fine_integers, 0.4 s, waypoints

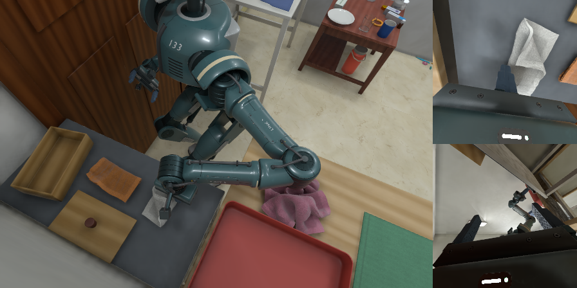R 226 -110 776, 43 86 27, -45 47 -76, 110. L 291 400 819, 1 0 -100, 59 -81 0, 0. Base. Camera 335 647 1567, -28 -42 -86, -87 49 5
22635,-11000,77557,-10973,6860,1671,11000,29132,40010,81933,29865,9715,161,0,0,0,0

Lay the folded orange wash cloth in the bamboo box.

22652,-11026,77535,-10972,6856,1670,11000,39586,38244,81538,29884,9711,146,0,8,5,0
